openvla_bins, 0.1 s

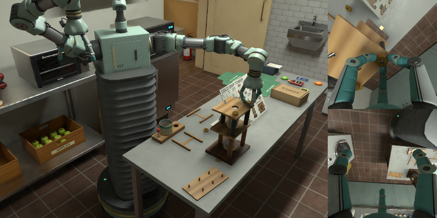R -353 -232 1175, 1 86 51, 92 -20 33, 142, tips 0 -82 147, 71 41 147, -71 41 147. L 443 -36 1433, 1 86 51, 89 -23 39, 27, tips 0 22 145, 19 -13 146, -18 -8 145. Base. Camera 1001, -1 -86 -51

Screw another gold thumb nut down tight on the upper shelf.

128 128 128 128 128 128 255 128 128 128 128 128 128 128 128 128 128 128 128 128 93 107 20 128 128 128 128 128 128 128 127 128 128 128 128
